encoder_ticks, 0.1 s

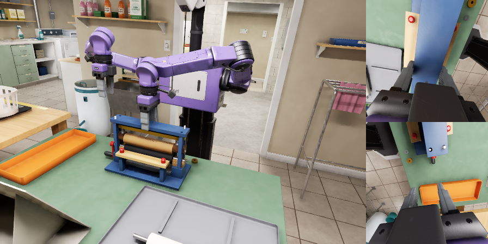R joints 115 57 89 106 -23 -132 6, 459 -241 302, 0 0 -100, 100 7 0, 46. L joints 124 9 64 85 -27 -91 4, 487 -19 218, 0 0 -100, -100 -6 0, 56. Torso joints 724. Base. Camera 1192 385 586, -86 -32 -40, -37 93 6
3355,2698,3057,3255,1789,543,2116,46,3454,2148,2775,3011,1743,1011,2092,56,724,0,0,2048

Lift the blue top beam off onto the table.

3355,2698,3057,3256,1789,543,2116,46,3461,2148,2778,3006,1755,1000,2093,46,725,0,0,2048
